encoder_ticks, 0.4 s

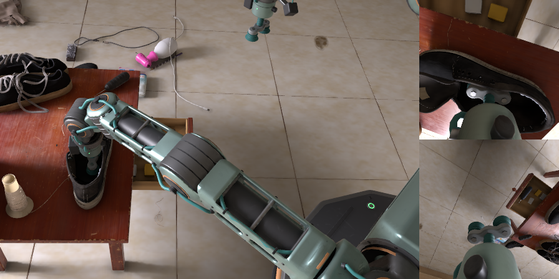R joints 146 -3 15 73 19 -72 -4, 615 -158 540, 0 0 -100, 0 100 0, 40. L joints 104 7 18 39 25 -57 23, 752 269 277, 10 -10 -99, -73 67 -14, 40. Torso joints 21. Camera 126 661 1208, 38 -54 -75, -74 -67 10
3706,2011,2214,2876,2259,1224,2004,40,3231,2126,2253,2495,2331,1397,2306,40,21

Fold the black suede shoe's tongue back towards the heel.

3707,2011,2214,2876,2259,1224,2004,40,3326,2131,2255,2561,2357,1435,2305,40,21
